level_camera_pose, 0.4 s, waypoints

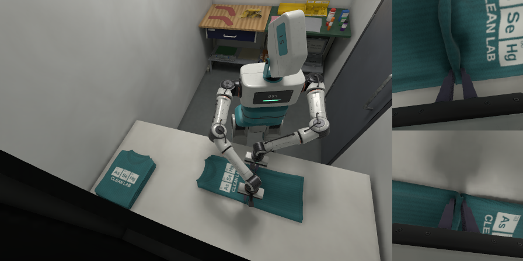R 170 1202 341, -1 100 -1, -94 0 33, 18. L 234 1201 528, 0 100 0, -94 0 34, 18. Base. Camera 1218, -9 81 58, 99 11 0
R543800335499600499406500533018 L559800382500600500406500534018 B500500500

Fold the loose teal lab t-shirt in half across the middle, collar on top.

R542802335500600500406500533009 L559802382500600500406500534009
